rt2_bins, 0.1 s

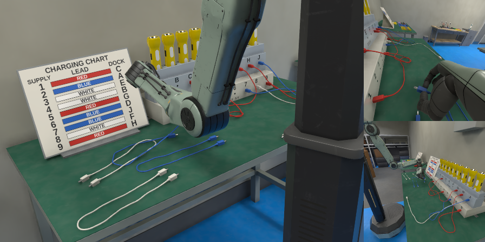R 507 -312 72, 24 -33 -91, -82 -57 -1, 1, tips 23 41 128, 26 67 130, 8 54 75, -14 52 67. Base. Camera -285 631 599, 59 -70 -40, -78 -62 -7

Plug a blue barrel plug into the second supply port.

0 131 109 124 128 128 151 255 128 128 128 128 128 128 128 128 128 128 128 128 128 128 128
